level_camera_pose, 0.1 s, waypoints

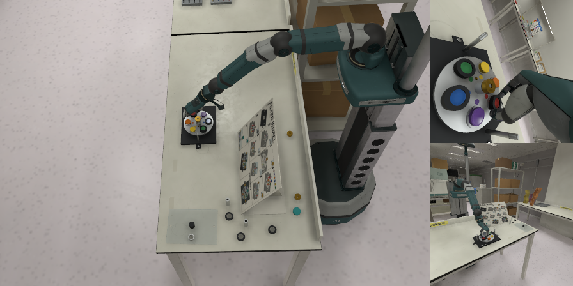R -197 1618 1158, -14 94 30, -90 0 -43, 18, tips 14 23 124, 15 68 126, 7 44 67. Base. Camera 2565, -5 85 52, 100 6 0
R451905540486594530410500457018t500500500i500500500m500500500 B500500500

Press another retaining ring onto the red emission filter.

R451906540485594530410500456004t500505499i501496499
